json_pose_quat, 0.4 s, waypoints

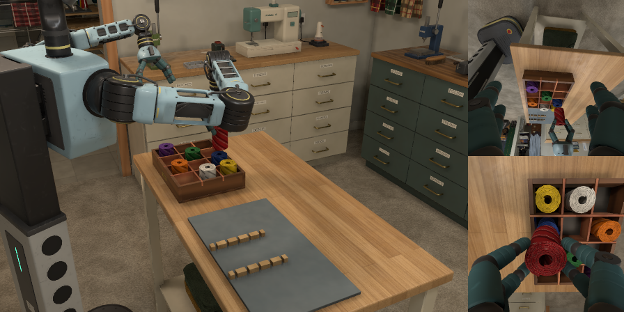R 491 -142 177, -1 -1 -100, -92 38 0, 39, tips 19 -27 131, 19 28 131, -19 28 131, -19 -26 131. L 533 235 250, -14 -46 -88, 95 -30 0, 112, tips 19 66 131, 19 -66 131, -19 -66 131, -19 66 131. Base. Camera -504 -1116 748, 66 61 -44, 67 -74 0
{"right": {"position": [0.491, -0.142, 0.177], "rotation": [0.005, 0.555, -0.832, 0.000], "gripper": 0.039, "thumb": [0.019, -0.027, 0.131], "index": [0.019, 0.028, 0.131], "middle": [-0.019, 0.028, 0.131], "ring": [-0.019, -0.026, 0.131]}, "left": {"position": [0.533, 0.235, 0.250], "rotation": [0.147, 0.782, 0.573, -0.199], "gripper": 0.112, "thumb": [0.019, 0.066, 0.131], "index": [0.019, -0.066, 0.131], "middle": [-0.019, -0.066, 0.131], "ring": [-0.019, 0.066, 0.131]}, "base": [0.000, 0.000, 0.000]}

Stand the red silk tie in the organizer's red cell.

{"right": {"position": [0.539, -0.014, 0.161], "rotation": [0.000, 0.555, -0.832, 0.001], "gripper": 0.024, "thumb": [0.018, -0.017, 0.128], "index": [0.019, 0.010, 0.126], "middle": [-0.019, 0.011, 0.126], "ring": [-0.019, -0.011, 0.126]}, "left": {"position": [0.533, 0.237, 0.250], "rotation": [0.147, 0.781, 0.573, -0.200]}}
